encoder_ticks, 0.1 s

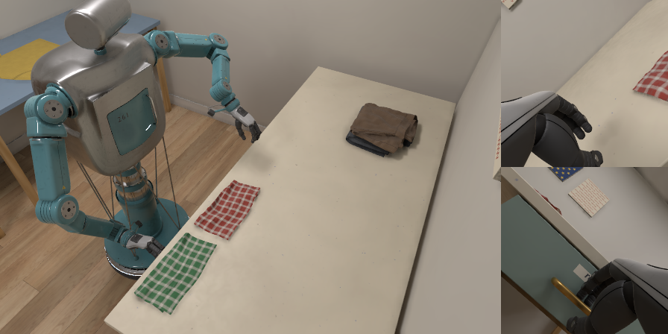R joints 33 35 -110 70 -69 -86 148, 408 -248 681, 79 2 -62, 62 1 79, 27, tips 15 26 125, 21 68 125, 4 68 125. L joints 41 69 -59 129 18 -62 71, 456 281 889, 17 0 -99, -99 0 -17, 29, tips 15 -25 124, 21 -69 125, 4 -69 126. Torso joints 311. Base. Camera 1034 -691 1852, -36 61 -71, 86 51 0
2420,2447,793,2850,1261,1069,3734,27,15,26,125,21,68,125,4,68,125,2510,2834,1372,3521,2248,1347,2852,29,15,-25,124,21,-69,125,4,-69,126,311,0,0,2048

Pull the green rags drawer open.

2420,2448,794,2851,1262,1070,3733,23,15,30,125,21,65,125,4,65,125,2510,2834,1372,3521,2248,1347,2852,29,15,-25,124,21,-69,125,4,-69,126,311,0,0,2048
